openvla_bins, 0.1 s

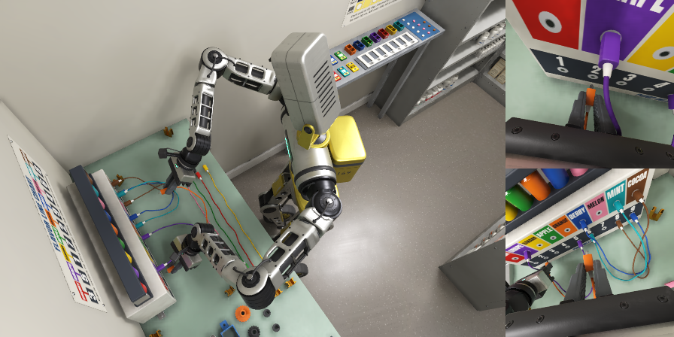R -287 68 1152, -57 68 45, -41 -72 57, 14. L -277 344 1183, -57 67 48, -56 -74 37, 14. Base. Camera 1277, 5 -48 -88

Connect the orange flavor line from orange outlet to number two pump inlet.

128 128 128 128 128 128 0 125 130 127 126 128 130 0 128 128 128
